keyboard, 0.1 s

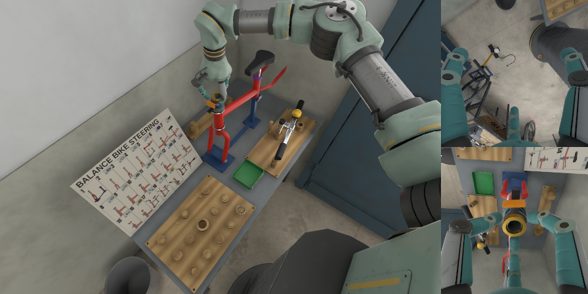R -28 522 565, 0 100 0, -41 0 91, 45, tips 0 -30 146, 27 16 147, -27 15 146. L -305 303 -157, 0 100 0, 57 0 82, 142, tips 0 82 147, 71 -41 147, -71 -41 147. Base. Camera 897, -3 82 57, 100 3 0

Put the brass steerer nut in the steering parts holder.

R> x20 thumb 0 1 -1 index -2 -1 -1 middle 2 -1 -1
